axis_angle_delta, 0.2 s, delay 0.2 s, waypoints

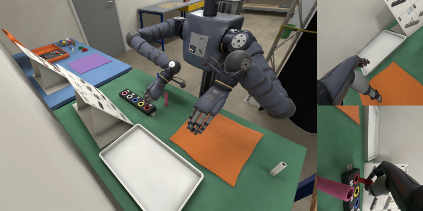R 525 38 899, 46 -54 -71, 76 65 0, 4, tips 16 33 124, 16 59 126, 7 45 62, -10 43 56, -22 42 51. L 474 350 987, 0 0 -100, -100 0 0, 96, tips 15 12 123, 21 -106 124, 4 -106 125, -13 -107 122, -28 -104 102. Base. Camera 794 553 1401, -40 -61 -68, -80 60 -6

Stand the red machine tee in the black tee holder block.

right position: -0.1 0.0 -1.1; gripper: 0.0; thumb: 0.0 0.9 -0.2; index: 0.1 -0.9 -0.3; middle: 0.0 0.0 0.0; ring: 0.0 0.0 0.0; little: 0.1 -0.1 0.2
left position: 0.0 0.1 0.0
base: 0.0 0.0 0.0
